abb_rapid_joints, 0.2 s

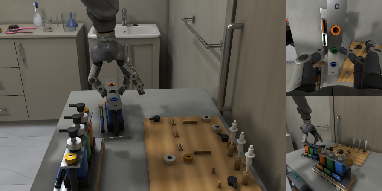R joints -32 29 15 112 -26 43 22, 436 354 125, 6 2 -100, 92 38 6, 35, tips 0 -31 175, 30 102 173, 0 28 178, -30 95 176. Torso joints 832. Camera 748 -539 537, -20 89 -42, 98 22 0
MoveAbsJ [-31.9,29.2,14.6,111.9,-25.6,43.2,22.2], vmax, fine, tool0;
g_MoveTo 35.0;
Set_thumb [0.0,-30.5,175.5];
Set_index [30.3,102.4,173.4];
Set_middle [0.0,27.8,177.9];
Set_ring [-30.3,95.1,175.9];
Set_torso [832.3];

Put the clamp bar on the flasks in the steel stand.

g_MoveTo 20.5;
Set_thumb [0.0,-3.2,164.8];
Set_index [30.3,102.1,173.6];
Set_middle [0.0,-11.6,159.6];
Set_ring [-30.3,94.8,176.1];
